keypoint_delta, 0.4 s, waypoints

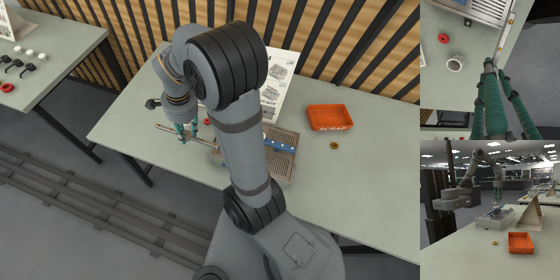R -83 617 371, 1 100 0, 62 -1 -78, 38. Base. Camera 1579, 0 87 49, 100 0 0

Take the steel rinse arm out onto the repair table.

R440573500521499473474500532 B500500500
